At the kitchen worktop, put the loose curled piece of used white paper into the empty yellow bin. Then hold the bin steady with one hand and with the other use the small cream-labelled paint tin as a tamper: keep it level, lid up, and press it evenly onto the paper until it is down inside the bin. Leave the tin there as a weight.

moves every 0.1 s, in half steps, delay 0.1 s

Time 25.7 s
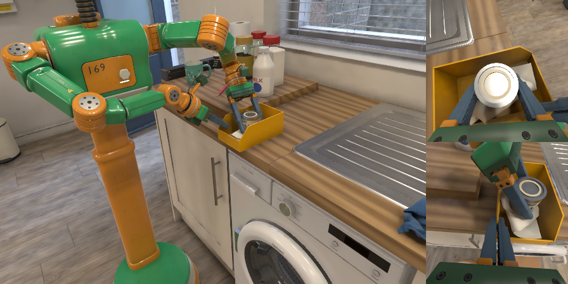C530 R499602461562565545559500419002e420561404 L520604450526579444409500458059e493529444

L500526500
hold
hold
hold
hold
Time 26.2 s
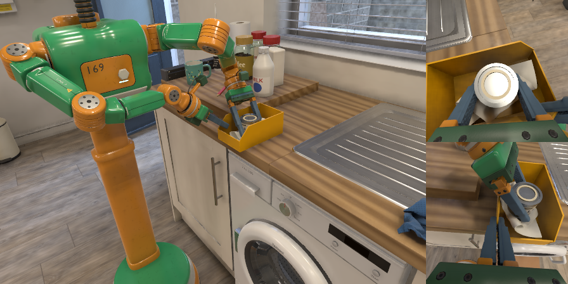C530 R499602461562565545559499419002e421560404 L520606450526578443409499458059e494531445

L500512500
hold
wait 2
L499506498503500500510
L499502498
L499500498500500500500
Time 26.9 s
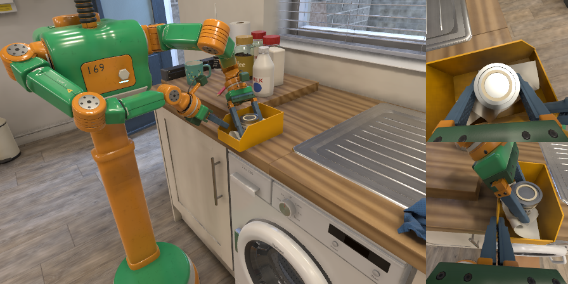C530 R499602461562565545559500419002e421561404 L520607450526579444409500458069e494532444

L496492501
L495474504
L494452505
L493432508e490452500
L496420511e489444506
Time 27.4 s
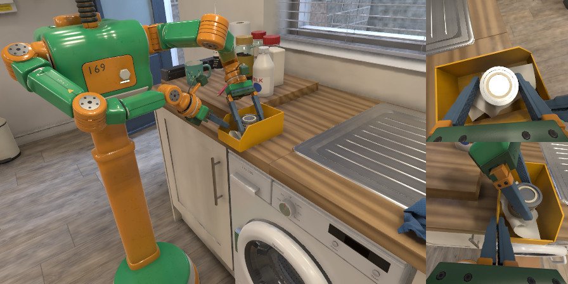C530 R499602461562565545559500419002e420561404 L520600451526579444409500458069e493528443

L512418523496496498500
L532426536492490496500
L558454554491484494500
L575480564490478493500
L565496554490480493500
